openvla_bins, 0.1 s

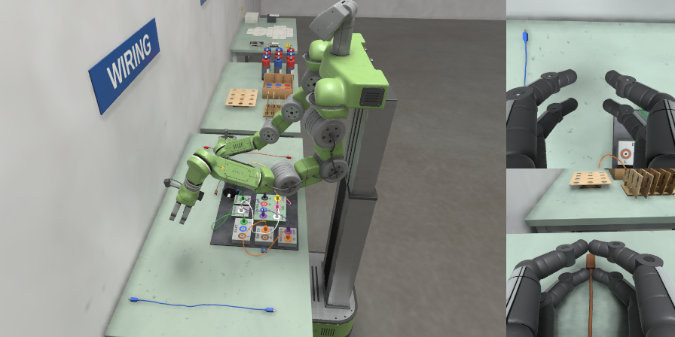R -143 -171 2094, 7 -31 95, 100 5 -6, 0, tips 18 -9 144, 18 5 142, -18 9 144, -18 -9 144. L -264 164 1271, -41 72 57, 9 -59 81, 30, tips 18 23 147, 18 -23 147, -18 -23 147, -18 23 146. Base. Camera 1925, 0 -81 -59

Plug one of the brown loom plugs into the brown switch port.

128 128 128 128 128 128 31 128 128 128 128 128 128 128 129 128 128 127 128 128 128 128 128 128 128 60 128 128 128 128 128 128 128 128 128 128 128 128 128 128 128
